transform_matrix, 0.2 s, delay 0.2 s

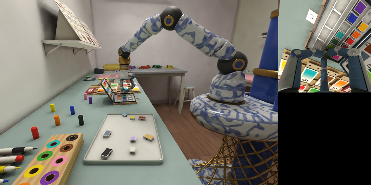R 558 -246 30, 0 0 -100, 99 10 0, 14, tips 0 -12 131, 15 7 132, -14 6 133. Base. Camera 503 592 277, -4 -96 -29, -100 4 0
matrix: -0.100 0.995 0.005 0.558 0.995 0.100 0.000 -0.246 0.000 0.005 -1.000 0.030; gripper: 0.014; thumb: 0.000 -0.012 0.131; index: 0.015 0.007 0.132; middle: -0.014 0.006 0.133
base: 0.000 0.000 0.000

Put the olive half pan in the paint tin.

matrix: -0.117 0.993 0.006 0.559 0.993 0.117 -0.001 -0.246 -0.002 0.006 -1.000 0.028; gripper: 0.000; index: 0.009 0.006 0.130; middle: -0.008 0.005 0.130
